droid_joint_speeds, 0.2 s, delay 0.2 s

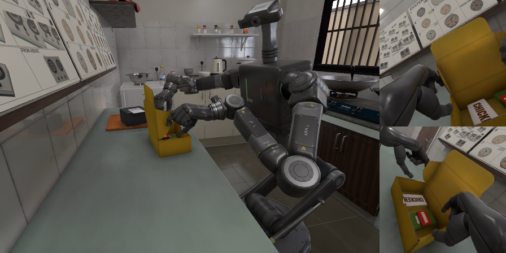R joints 77 53 -63 117 72 -45 15, 514 -86 911, 20 33 -92, 62 69 38, 28, tips 15 18 124, 15 77 125, 6 44 74, -10 40 66, -21 39 60. L joints 48 36 -50 138 -11 -83 68, 508 105 927, 68 -17 -72, -73 -8 -68, 28, tips 15 -16 124, 16 -76 125, 6 -44 74, -10 -41 66, -21 -39 60. Torso joints 184. Base. Camera 669 782 1169, -29 -90 -33, -95 31 -1

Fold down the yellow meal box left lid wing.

[0.00, 0.00, 0.00, -0.01, 0.00, 0.00, -0.01, 0.67, 0.000, 0.000, 0.000, 0.000, 0.000, 0.000, 0.000, 0.000, 0.000, 0.000, 0.000, 0.000, 0.000, 0.000, 0.000, -0.06, 0.00, -0.04, -0.04, -0.11, 0.04, 0.02, 0.70, 0.000, 0.000, 0.000, 0.000, 0.000, 0.000, 0.000, 0.000, 0.000, 0.000, 0.000, 0.000, 0.000, 0.000, 0.000, 0.000, 0.000, 0.000, 0.00]
